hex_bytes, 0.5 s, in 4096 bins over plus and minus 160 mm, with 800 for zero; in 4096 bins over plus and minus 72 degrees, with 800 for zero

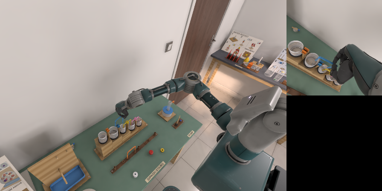R -73 751 581, 2 99 -10, -74 8 67, 0, tips 17 38 106, 19 52 108, 7 45 62, -10 43 56, -22 42 51. Base. Camera 1005, 6 69 72, 100 -8 0

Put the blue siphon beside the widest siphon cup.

84A85B84B80680883AFFF800800800800800800800800800800800800800800800800800800
